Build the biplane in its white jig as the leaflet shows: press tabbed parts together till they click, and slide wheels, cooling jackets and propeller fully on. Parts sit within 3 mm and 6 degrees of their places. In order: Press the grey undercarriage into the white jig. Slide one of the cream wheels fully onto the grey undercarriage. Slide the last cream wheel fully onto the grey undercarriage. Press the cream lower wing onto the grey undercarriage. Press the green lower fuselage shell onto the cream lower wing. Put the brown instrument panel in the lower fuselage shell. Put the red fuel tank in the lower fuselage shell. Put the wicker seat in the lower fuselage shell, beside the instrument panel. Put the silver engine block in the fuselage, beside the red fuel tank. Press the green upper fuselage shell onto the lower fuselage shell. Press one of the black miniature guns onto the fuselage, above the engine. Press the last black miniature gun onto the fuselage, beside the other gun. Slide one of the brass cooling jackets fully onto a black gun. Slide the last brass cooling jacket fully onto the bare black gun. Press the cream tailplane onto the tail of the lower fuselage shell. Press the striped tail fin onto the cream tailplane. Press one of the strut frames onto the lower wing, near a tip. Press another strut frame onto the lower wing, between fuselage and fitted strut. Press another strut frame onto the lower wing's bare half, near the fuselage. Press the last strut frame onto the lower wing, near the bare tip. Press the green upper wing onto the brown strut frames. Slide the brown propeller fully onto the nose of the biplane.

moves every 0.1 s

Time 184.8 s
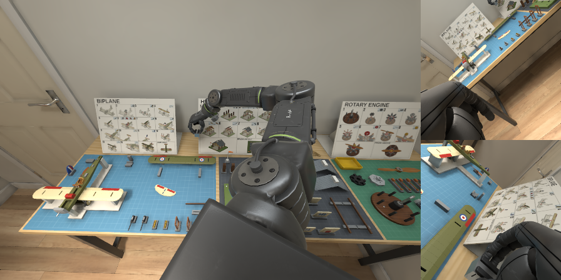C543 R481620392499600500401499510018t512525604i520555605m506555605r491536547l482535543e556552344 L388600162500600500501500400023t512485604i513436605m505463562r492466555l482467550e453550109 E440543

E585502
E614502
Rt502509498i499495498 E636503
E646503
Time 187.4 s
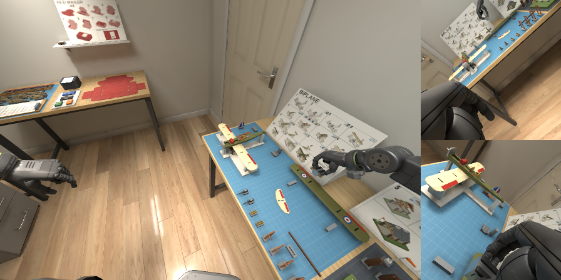C544 R600622335499600500465500594018t513524604i520555605m506555605r491536547l482535543e626562241 L393600302500600500409500459023t512485604i513436605m505463562r492466555l482467550e371549222 E506545

R429503542501498500500e483519554
R429503542501498501500e478518557
R429503542500498501500e474517556
R429503542501498500500t500509498i500496499m499495498
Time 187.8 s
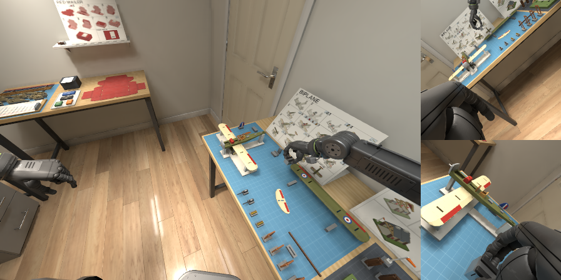C544 R580623347499600500463500593018t513524604i520555605m506555605r491536547l482535543e620568258 L393600302500600500409500459023t512485604i513436605m505463562r492466555l482467550e371549221 E506545

R430503542501498500500
R430503542501498500500
R429503542500498501500
R429504541500498500500
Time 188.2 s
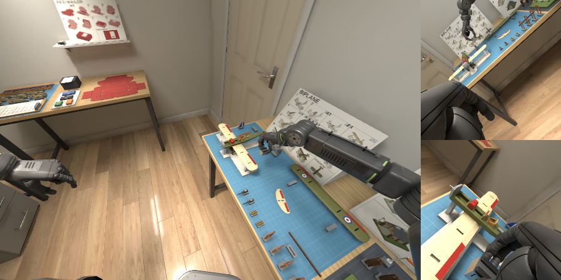C544 R554625362498600499461500592018t513524605i520555605m505555605r491536547l482535543e607573276 L393600302500600500409500459023t512485604i513436605m505463562r492466555l482467550e371549221 E506545

R429504541501498500500e442507550
R430504541501498500500e437504546
R431504541501498500500e431502542
R435504539501498500500e428501536
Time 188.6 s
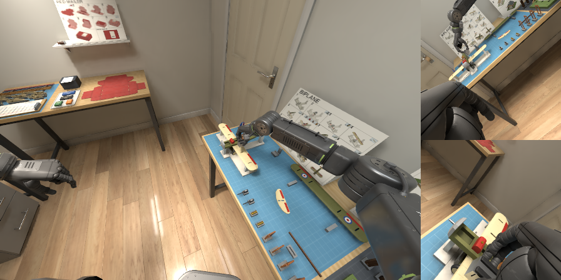C544 R535626374498600499459500591018t513524605i520555605m505555605r491536547l482535543e587575292 L393600301500600500409500459023t512485604i513436605m505463562r492466555l482467550e371549221 E506545

R442507534501498500500e429501529
R459512524
R476516513
R491513505
